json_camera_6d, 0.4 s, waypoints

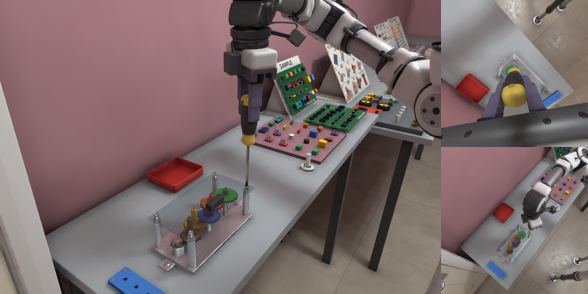R 54 -68 639, 2 89 45, 38 41 -83, 31. Base. Camera 1275, 1 -90 -44
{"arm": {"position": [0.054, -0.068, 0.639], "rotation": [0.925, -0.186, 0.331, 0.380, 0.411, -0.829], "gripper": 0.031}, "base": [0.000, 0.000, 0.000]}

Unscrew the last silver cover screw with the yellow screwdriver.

{"arm": {"position": [0.054, -0.065, 0.638], "rotation": [0.183, -0.450, 0.874, 0.983, 0.079, -0.165], "gripper": 0.022}, "base": [-0.001, 0.000, 0.000]}
